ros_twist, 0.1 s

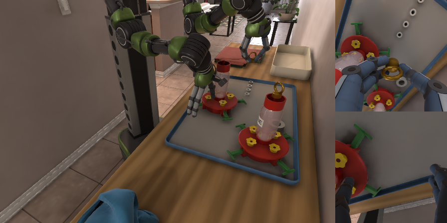R 653 -74 90, 0 0 -100, 27 -96 0, 126, tips 0 -75 146, 12 74 147, -12 74 147. L 650 181 204, 0 -2 -100, 58 81 -2, 14, tips 0 20 145, 12 -12 147, -12 -10 146. Base. Camera 1126 -529 510, -70 43 -57, 55 83 -5

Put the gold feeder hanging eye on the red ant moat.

right_twist: {linear: {x: 0.000, y: 0.000, z: 0.000}, angular: {x: 0.00, y: 0.00, z: 0.00}}
right_gripper: {position: 0.126}
right_thumb: {thumb_x: 0.000, thumb_y: 0.000, thumb_z: 0.000}
right_index: {index_x: 0.000, index_y: 0.000, index_z: 0.000}
right_middle: {middle_x: 0.000, middle_y: 0.000, middle_z: 0.000}
left_twist: {linear: {x: -0.056, y: -0.241, z: 0.133}, angular: {x: -0.03, y: -0.06, z: 0.14}}
left_gripper: {position: 0.000}
left_thumb: {thumb_x: 0.000, thumb_y: 0.000, thumb_z: 0.000}
left_index: {index_x: 0.000, index_y: 0.000, index_z: 0.000}
left_middle: {middle_x: 0.000, middle_y: 0.000, middle_z: 0.000}
cmd_vel: {linear: {x: 0.000, y: 0.000}, angular: {z: 0.00}}
